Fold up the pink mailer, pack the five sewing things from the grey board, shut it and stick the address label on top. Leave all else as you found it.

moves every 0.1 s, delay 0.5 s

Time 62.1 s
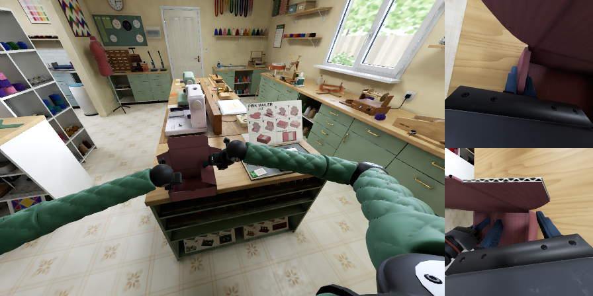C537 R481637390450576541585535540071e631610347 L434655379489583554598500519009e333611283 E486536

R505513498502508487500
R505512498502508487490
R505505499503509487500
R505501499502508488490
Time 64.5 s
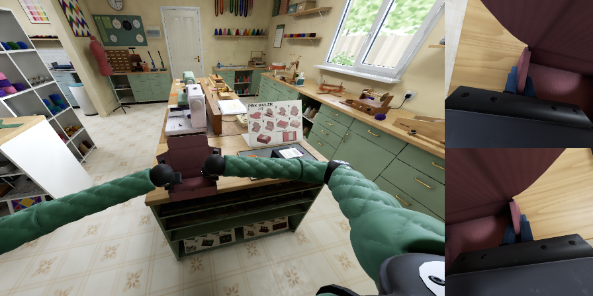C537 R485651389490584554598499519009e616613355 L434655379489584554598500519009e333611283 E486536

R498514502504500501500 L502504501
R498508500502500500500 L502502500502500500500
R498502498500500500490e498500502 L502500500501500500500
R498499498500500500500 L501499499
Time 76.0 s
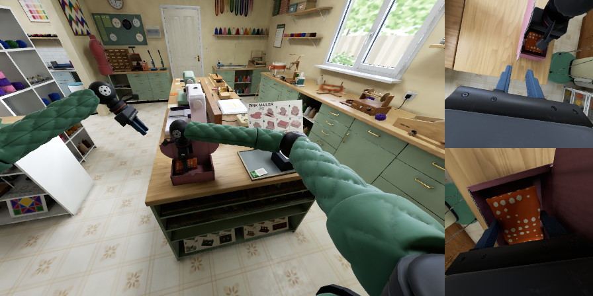C537 R450643396500600500481500598084e575593375 L406595405550586507519496402030e328576289 E486536

hold
R501499500500500500514 L501499500500500501500
R501499500500500500507
hold
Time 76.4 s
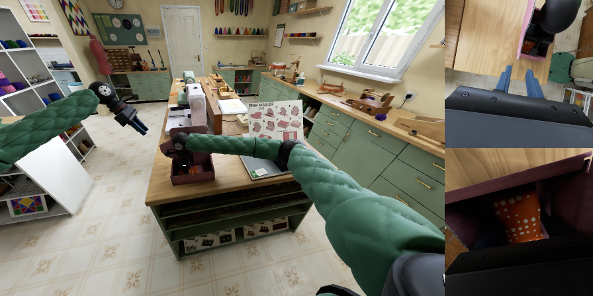C537 R450657396500600500481500598085e574600373 L406595405550586507519496402030e328576289 E486536

hold
hold
R501481498
R501454497
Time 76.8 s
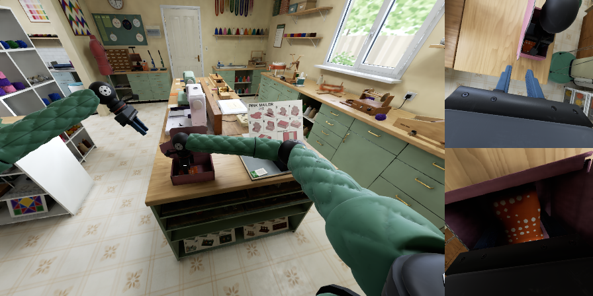C537 R450657396500600500481500598090e574600373 L406595406550587507520497402030e328576289 E486536

R502439497e497473508
R504445497
R508459499500501500500
R512474500500502500500
R525486503500505500500
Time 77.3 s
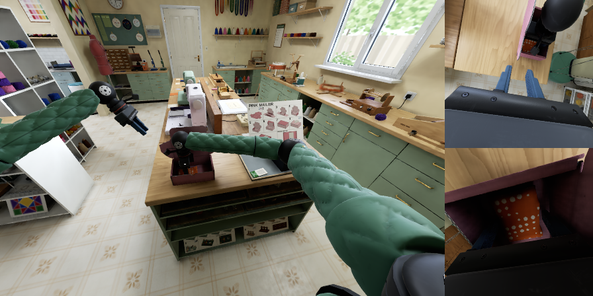C537 R450652395500600500481500598091e574599373 L406595405550587507520496402030e328576289 E486536

R541491505500508500500
R556494507500510500500
R564495509500511500500e551497487
R569495510500512500500
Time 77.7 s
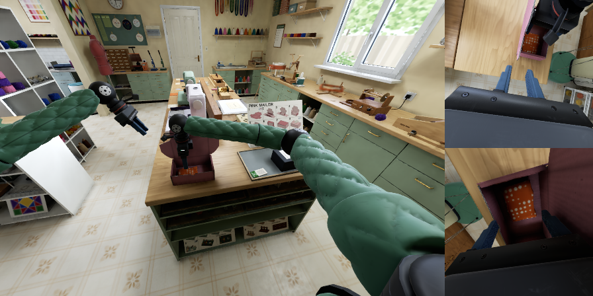C537 R452632395500600500482500598091e576589376 L406595405550587507520497402030e328576289 E486536

R570495510500513500500
R570497510499513500500
R568497511499513500500e550496476
R568498513500513499500e548493475
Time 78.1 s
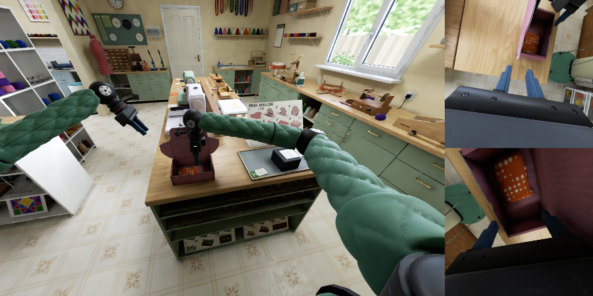C537 R470629398500600500494500600091e590588373 L406595405550587507520497402030e328576289 E486536

R567499515500513499500e543493475 L501498499
R568500519500513500500
R567501521500513500500
R566501522500513500500
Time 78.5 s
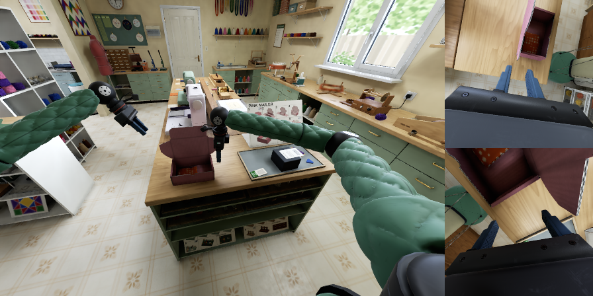C537 R498628403500600500512500599091e615586364 L405595405550587507520497402030e327576289 E486536

R564502522500512500497
R564502523500512499507e523494480
R564502524500513499500e520492482
R563501523501513500500
